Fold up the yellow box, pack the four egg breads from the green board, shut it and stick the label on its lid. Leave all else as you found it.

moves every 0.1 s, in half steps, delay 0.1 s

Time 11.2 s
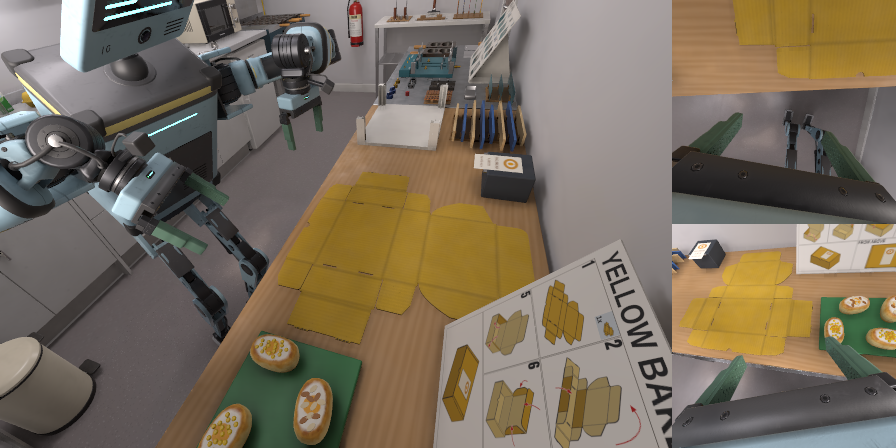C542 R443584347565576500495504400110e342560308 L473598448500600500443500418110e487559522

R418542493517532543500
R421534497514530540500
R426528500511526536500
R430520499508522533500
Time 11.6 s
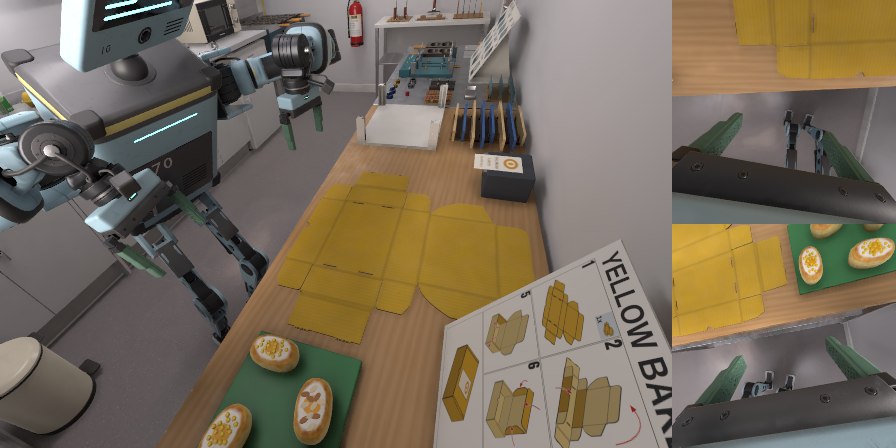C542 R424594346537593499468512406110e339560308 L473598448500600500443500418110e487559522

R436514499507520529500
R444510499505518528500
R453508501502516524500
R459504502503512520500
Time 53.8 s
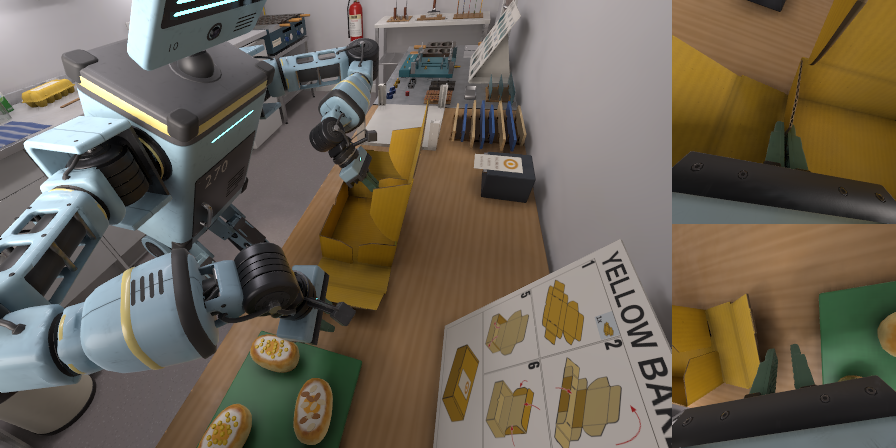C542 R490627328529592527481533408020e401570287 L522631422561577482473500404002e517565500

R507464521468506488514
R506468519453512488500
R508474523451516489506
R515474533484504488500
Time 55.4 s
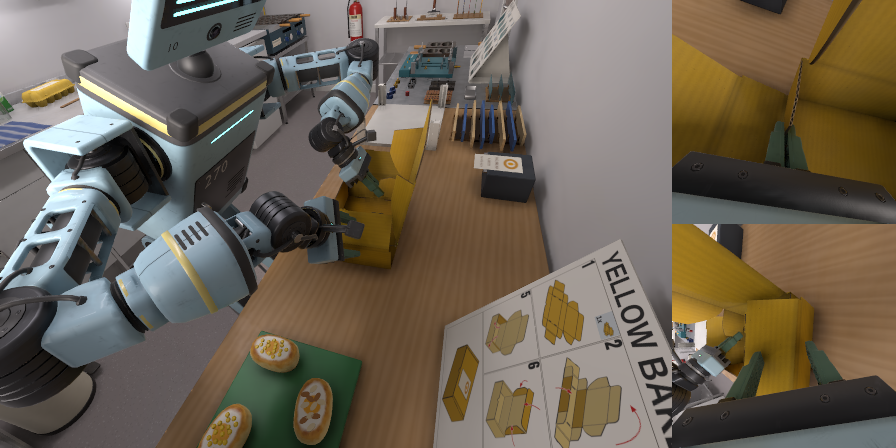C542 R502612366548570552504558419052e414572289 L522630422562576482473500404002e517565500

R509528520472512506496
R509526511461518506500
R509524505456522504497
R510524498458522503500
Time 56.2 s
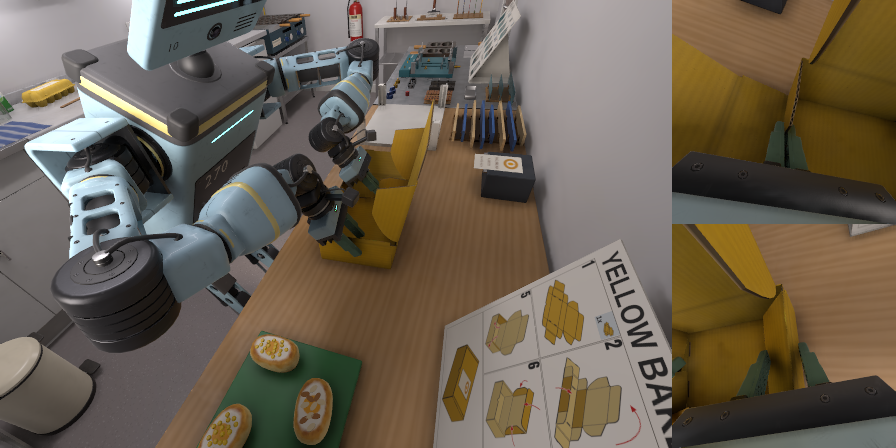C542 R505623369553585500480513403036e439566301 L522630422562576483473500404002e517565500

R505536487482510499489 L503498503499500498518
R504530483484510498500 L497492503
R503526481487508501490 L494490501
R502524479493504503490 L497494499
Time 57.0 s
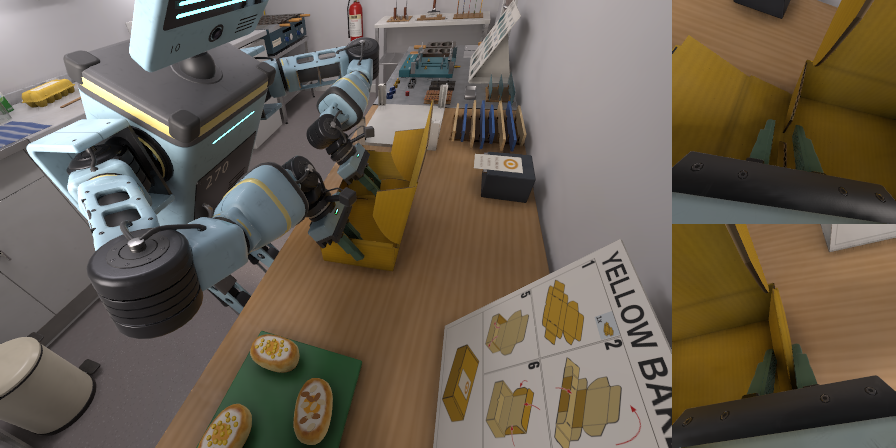C542 R506626366555582485473501404022e444567304 L522628423563576483473500404026e517565501

R500510496497500503490
R500510496497500503490
R499510498497500503491
hold
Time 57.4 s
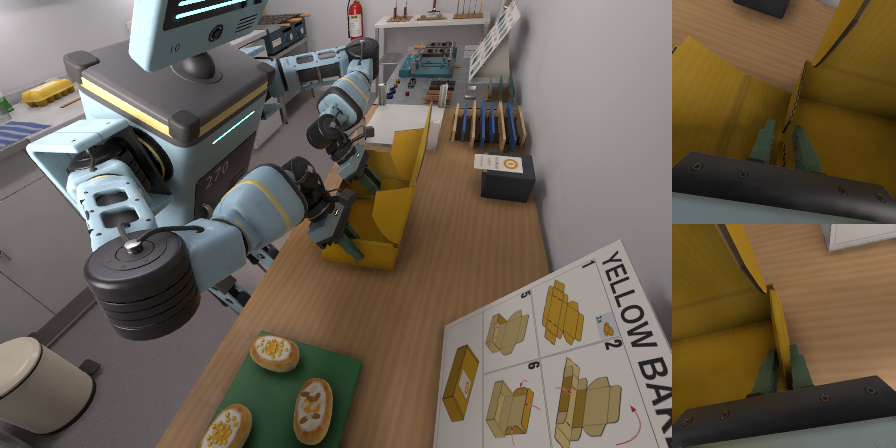C542 R505626365555582485473501404016e444567304 L522628423563576483473500404026e517565501

R500510500
hold
R501510502499502503494
R501506502499500503504
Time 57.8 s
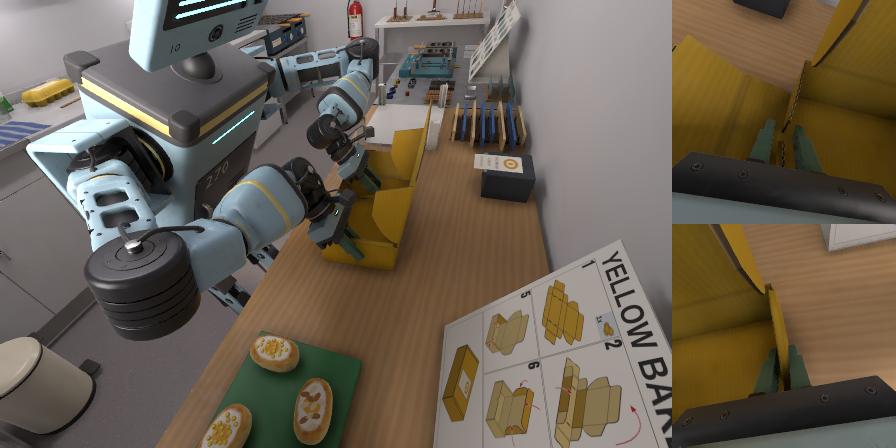C542 R505626365555582485473501404013e444567304 L522628423563576483473500404026e517565501

R500498500497500503505
R500492500
hold
hold
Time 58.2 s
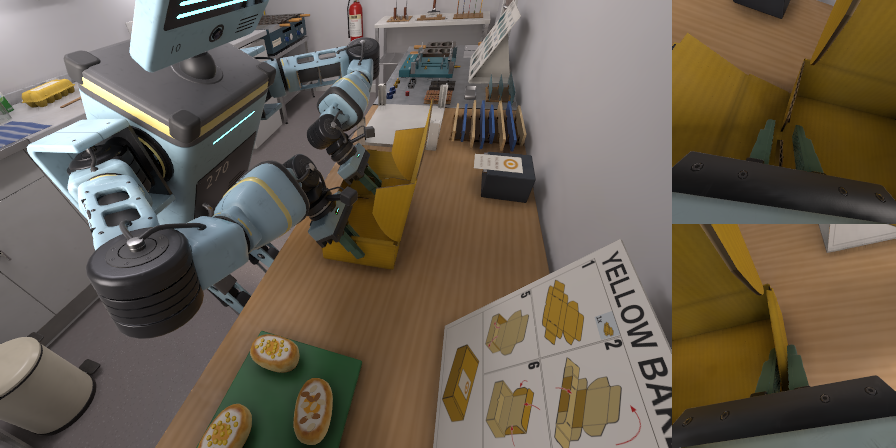C542 R506625365554583484472500404011e444566305 L522628423563576483473500404026e517565501

hold
hold
hold
R498500501
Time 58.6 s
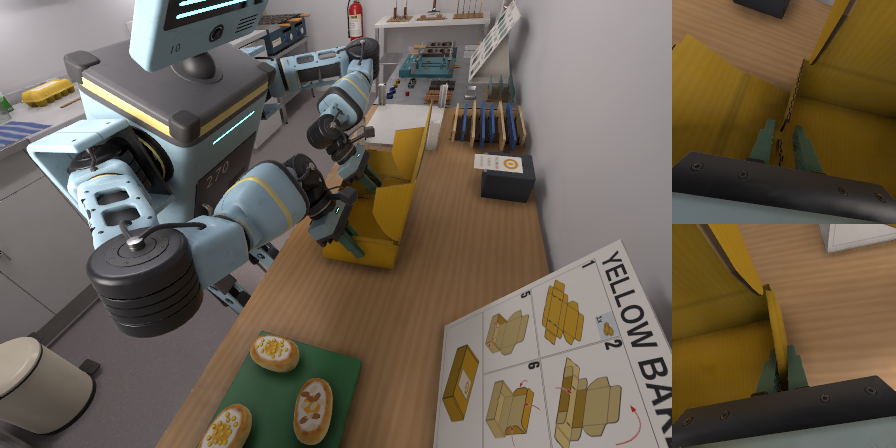C542 R506625365554583484472500404010e444566305 L522628423563576483473500404026e517565501

hold
hold
hold
R500516500 L475464509498504510504e494472522
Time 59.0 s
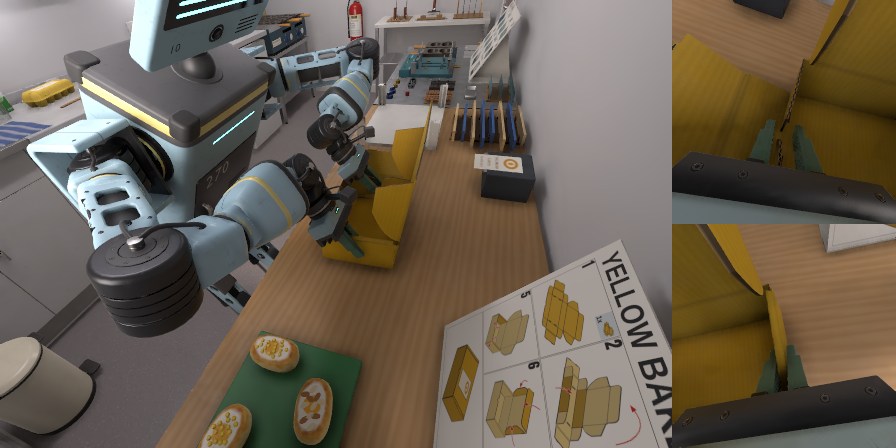C542 R505625366554583484472499404010e444566305 L522628423563576483473500404026e517565501

R500532500 L455432522496508521514e486454548
R497532499 L468430542499506522500e479454572
R495538498 L497448563504502520500e470468590
R499536498 L522460580506500515500e461478605
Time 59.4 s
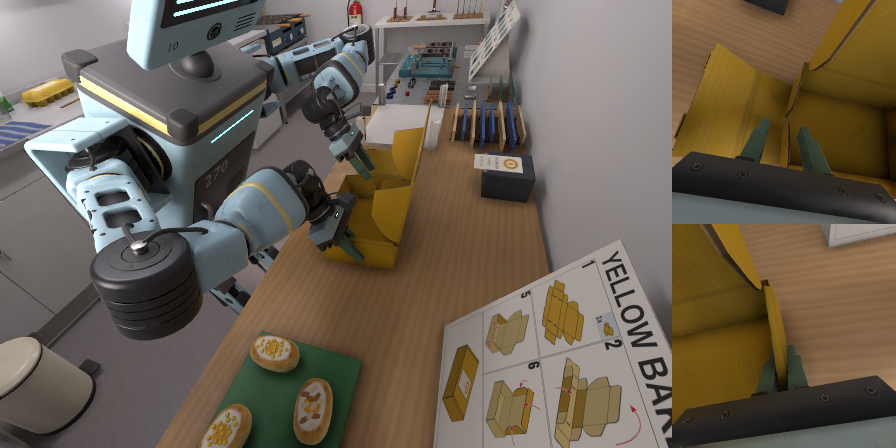C542 R505628365555582484472500404010e444568305 L515616429552583480470496405040e514557510

R500536500 L537470593508498514500e452494604
R500540500 L545470596509496511500e447496602
R500542500498498501510 L544478594509496511500
L540496592507498510500
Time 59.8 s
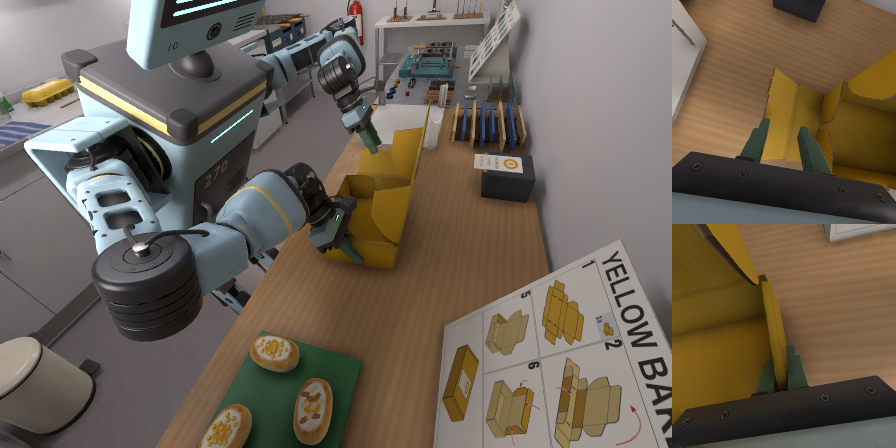C542 R505630365554583485472500404012e444569304 L523608450544589485472498404040e504554532

R501536497497500499500 L532522582506498508500
L519556553504498505500
L509578520
R503534497495502493491 L504556505501500502500
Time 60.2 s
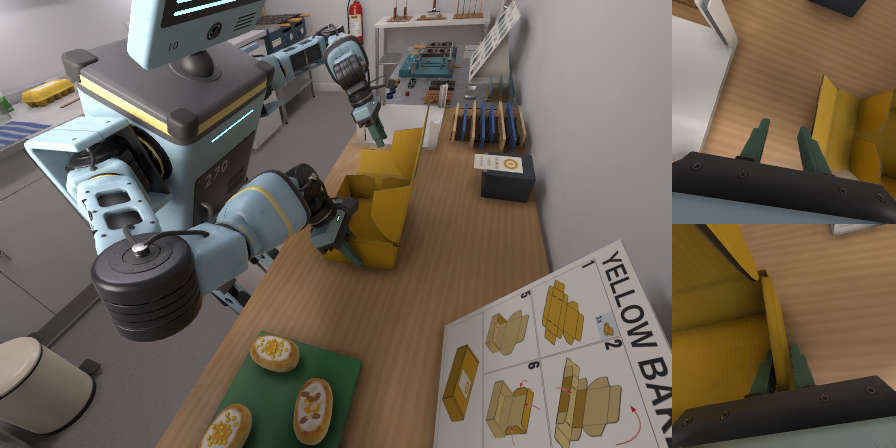C542 R505631366552584487473501404020e444569304 L527614464540591489473500404040e494560546

L503520501
hold
hold
R503532497
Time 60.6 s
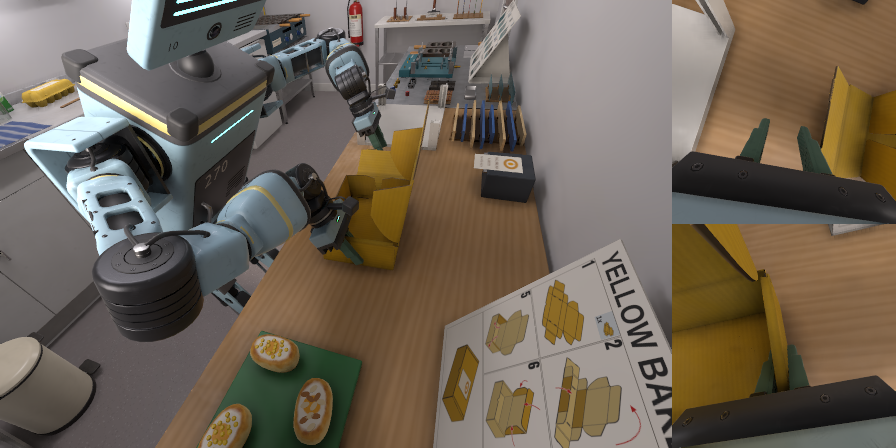C542 R505631366552584486473501404012e444569305 L528621465539591489473500404040e494563547

R503532497495500493500
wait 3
L504502498
L505502498
L505502498
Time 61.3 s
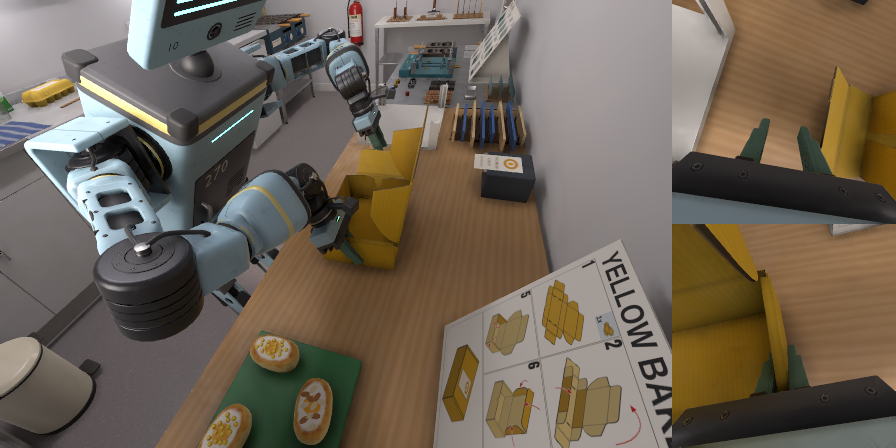C542 R505631366552584486473501404012e444569305 L528621465539591489473500404040e494563547

hold
L504502498
hold
R505530496
R505520498495502493500
R507508497495504493500
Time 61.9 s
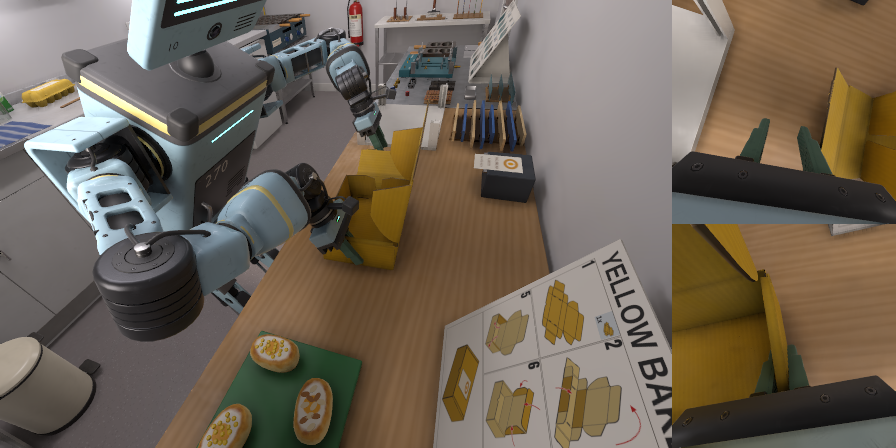C542 R505631366552584486473500404012e444569305 L528621465539591489473500404040e494563547

R507498497
R507492497495504493494
R505492498498502495489
hold
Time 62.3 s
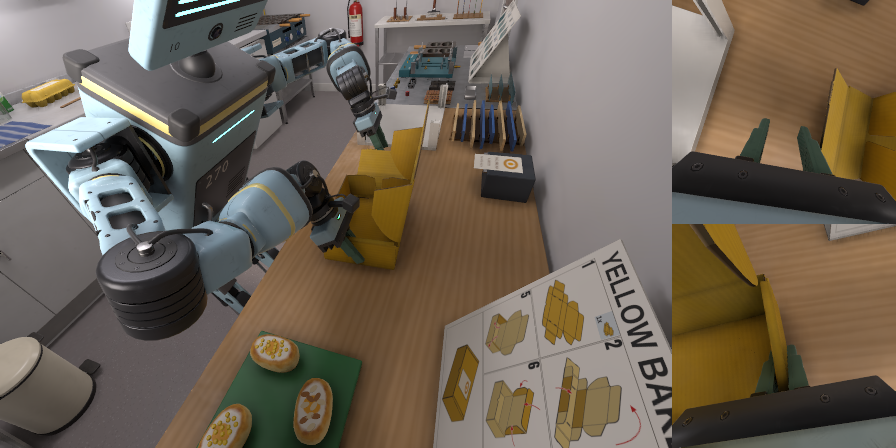C542 R506629366552584485471500404009e445569305 L528621465539591489473500404040e494563547

R501498497
R500498500
R500498500
R500498500497500499506
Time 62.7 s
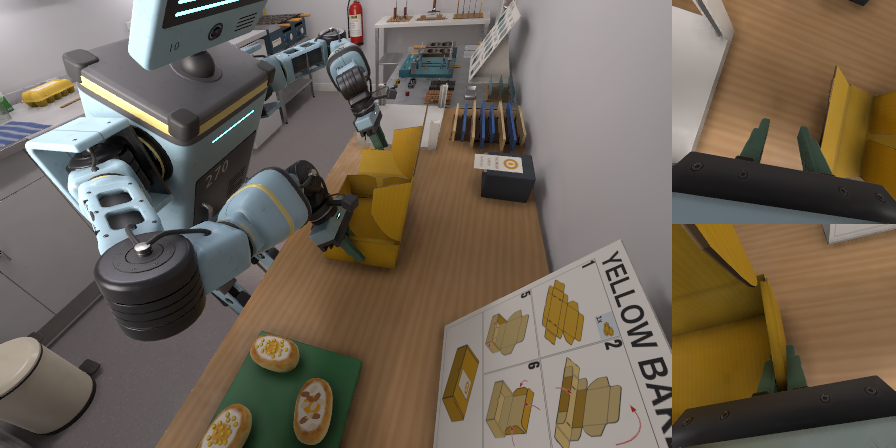C542 R506629365553583484471500404009e445568305 L528621464539591489473500404040e494563547

hold
R500504500
R502512499e503502501
R502520499e507504506 Le501492497
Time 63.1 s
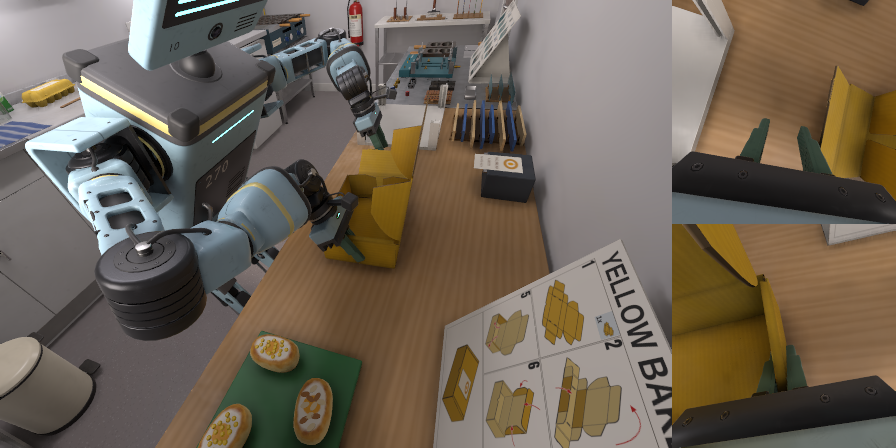C542 R506628366554583484471500404009e445568305 L528621464539591489473500404040e494563547

R499522498
R499528498
R499534498
R499540498497502499510
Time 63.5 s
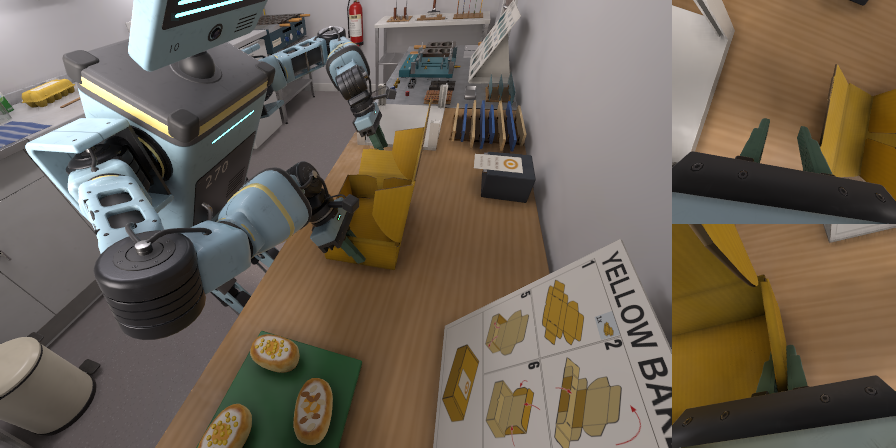C542 R506629366553583485471501404009e445568305 L528621465539591489473500404040e494562546

R499542498
hold
hold
hold
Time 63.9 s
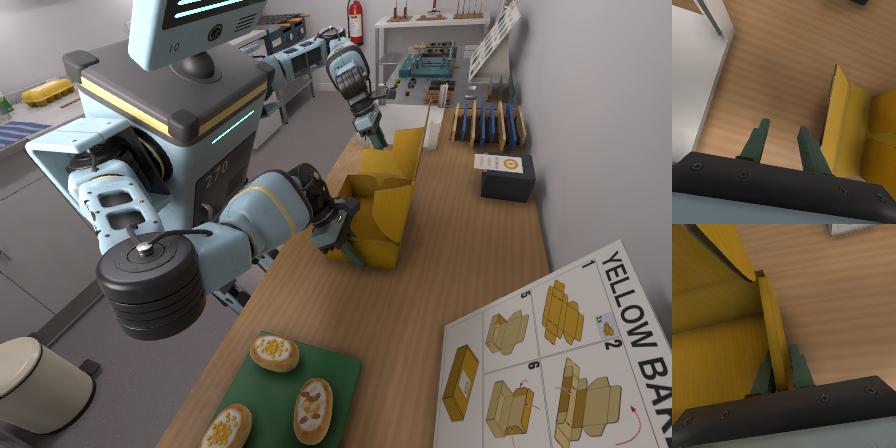C542 R506631366551585485471501404019e445569305 L528621465539591489473500404040e494562547

R501532497495500493491
hold
hold
hold
